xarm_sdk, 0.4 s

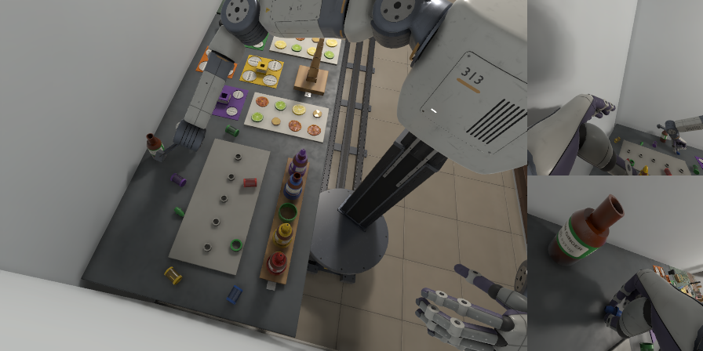R 380 -584 16, -25 7 -97, -25 -97 0, 4, tips 15 32 124, 16 57 126, 6 44 74, -10 40 66, -21 39 59. L 424 113 414, -9 -85 -52, -85 34 -41, 96, tips 15 11 123, 21 -104 125, 4 -104 125, -13 -105 122, -28 -103 103. Base. Camera 662 -72 860, -37 -27 -89, -67 74 5
right.set_servo_cartesian([380.2, -583.9, 15.7, -179.9, 15.1, -14.2])
right.set_gripper_position(32)
right.move_thumb(14.8, 31.9, 124.3)
right.move_index(15.8, 57.3, 125.8)
right.move_middle(6.0, 43.8, 73.8)
right.move_ring(-9.8, 40.2, 65.8)
right.move_little(-21.2, 38.8, 59.1)
left.set_servo_cartesian([424.5, 112.9, 413.6, -141.4, -48.5, -142.6])
left.set_gripper_position(850)
left.move_thumb(15.1, 10.9, 123.4)
left.move_index(21.1, -103.7, 124.9)
left.move_middle(4.0, -104.4, 125.3)
left.move_ring(-12.5, -104.9, 121.6)
left.move_little(-28.2, -103.2, 102.9)
base.move(0.0, 0.0, 0.0)

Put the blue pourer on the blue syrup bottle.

right.set_servo_cartesian([380.5, -581.2, 40.2, -178.6, 16.0, -13.4])
right.set_gripper_position(0)
right.move_thumb(17.9, 55.8, 116.0)
right.move_index(20.1, 34.0, 115.7)
right.move_middle(6.0, 43.9, 68.5)
right.move_ring(-9.7, 40.1, 60.5)
right.move_little(-20.1, 39.1, 54.9)
left.set_servo_cartesian([424.6, 112.9, 413.6, -141.4, -48.5, -142.6])
left.move_thumb(15.1, 11.3, 123.5)
left.move_index(21.1, -103.4, 124.5)
left.move_middle(3.9, -104.6, 125.3)
left.move_little(-28.2, -103.3, 103.2)
